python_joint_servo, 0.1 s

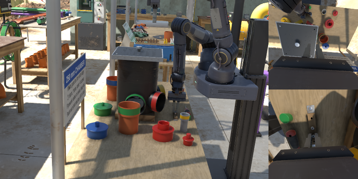R joints -47 85 -18 116 -25 -8 -21, 276 -15 691, 0 0 -100, 100 -2 0, 10. L joints -31 22 -4 68 -16 100 -155, 446 114 1259, -1 -1 -100, 1 100 -1, 18. Torso joints 563. Base. Camera 467 1897 1420, 4 -95 -30, -100 -5 4
right.servo_j([-0.827, 1.490, -0.310, 2.022, -0.435, -0.135, -0.362])
right.gripper.move(0.010)
left.servo_j([-0.547, 0.381, -0.076, 1.181, -0.280, 1.740, -2.705])
left.gripper.move(0.018)
torso.move(0.563)
base.move(0.000, 0.000, 0.000)

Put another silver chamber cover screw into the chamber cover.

right.gripper.move(0.000)
